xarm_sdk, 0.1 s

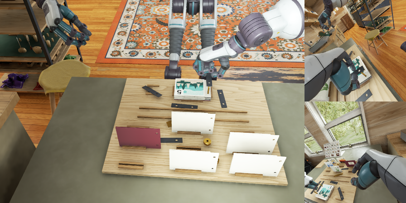R 616 -382 276, 0 77 -64, 100 -1 -1, 16, tips 21 40 153, 30 76 154, 6 77 155. L 595 56 86, 3 -6 -100, 7 100 -6, 4, tips 24 -40 133, 27 -74 136, 9 -55 79. Base. Camera 1431 -30 772, -71 -11 -70, -11 99 -5
right.set_servo_cartesian([616.3, -382.1, 276.0, -178.9, -50.0, 88.8])
right.set_gripper_position(116)
right.move_thumb(21.0, 39.6, 152.9)
right.move_index(30.1, 76.0, 154.3)
right.move_middle(5.6, 76.5, 154.6)
left.set_servo_cartesian([594.7, 56.3, 86.2, -176.5, 2.0, 176.1])
left.set_gripper_position(27)
left.move_thumb(24.4, -40.1, 133.1)
left.move_index(26.7, -73.5, 135.7)
left.move_middle(8.9, -55.1, 78.7)
base.move(0.0, 0.0, 0.0)

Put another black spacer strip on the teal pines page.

right.set_servo_cartesian([616.1, -381.9, 276.2, -178.9, -50.0, 88.8])
right.set_gripper_position(117)
right.move_thumb(20.9, 39.5, 152.7)
right.move_index(30.0, 75.9, 154.3)
right.move_middle(5.5, 77.0, 154.7)
left.set_servo_cartesian([594.7, 56.3, 80.2, -176.5, 2.0, 176.2])
left.set_gripper_position(0)
left.move_thumb(25.5, -47.0, 130.0)
left.move_index(28.6, -66.0, 131.4)
left.move_middle(8.9, -55.1, 78.6)
base.move(-0.1, 0.1, 0.0)
